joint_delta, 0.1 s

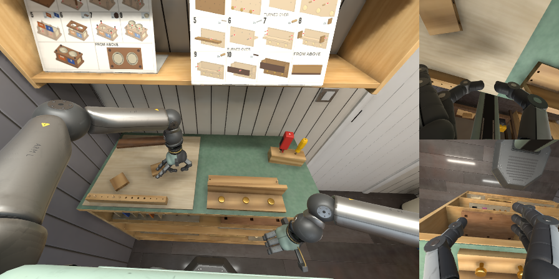R joints 43 67 -89 128 -63 -39 40, 261 -281 900, -1 1 -100, -20 98 1, 83, tips 0 -51 145, 23 50 147, 0 49 147, -23 50 147. L joints 88 26 -114 84 -69 5 -108, 530 171 979, -11 2 -99, 23 -97 -5, 16, tips 0 18 129, 23 -102 129, 0 -16 130, -23 -101 131. Torso joints 918. Base. Head 2 47. Camera 135 2 1644, 68 3 -73, 4 -100 0

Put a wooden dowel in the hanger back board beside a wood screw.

R499499499498503499497501t500500500i500500500m500500500r500500500 L493560506545503475573501t500500500i500500500m500501500r500498498 T501 B500500500 E499500
